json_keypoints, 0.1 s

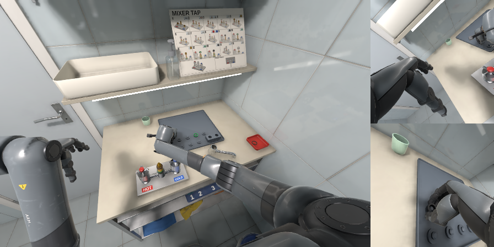R 688 -76 22, 3 -1 -100, 90 -43 3, 21, tips 17 27 123, 25 63 125, 6 65 124, -14 43 57. L 468 267 272, 0 0 -100, -100 0 0, 96, tips 17 13 122, 29 -106 123, 6 -107 125, -18 -107 121. Base. Camera 130 -22 681, 71 -19 -68, -26 -96 0
{"right": {"points": [684.1, -74.9, 141.6, 669.6, -67.3, 21.0, 706.5, -84.6, 22.4], "thumb": [17.2, 26.9, 123.2], "index": [25.0, 63.5, 124.6], "middle": [5.6, 65.0, 123.9], "ring": [-13.6, 43.0, 56.7]}, "left": {"points": [468.0, 267.0, 392.1, 409.8, 266.7, 272.2, 525.8, 266.7, 272.0], "thumb": [16.9, 12.7, 122.0], "index": [29.1, -106.0, 123.5], "middle": [5.6, -106.9, 124.6], "ring": [-18.0, -107.0, 121.0]}, "base": [0.0, 0.0, 0.000]}

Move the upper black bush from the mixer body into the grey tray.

{"right": {"points": [684.2, -74.8, 141.6, 676.2, -70.3, 21.2, 700.0, -81.4, 22.1], "thumb": [19.2, 38.9, 120.2], "index": [24.0, 56.5, 122.6], "middle": [5.6, 60.0, 122.9], "ring": [-13.5, 43.1, 56.7]}, "left": {"points": [467.9, 267.0, 391.8, 409.7, 266.7, 271.9, 525.7, 266.7, 271.7]}}
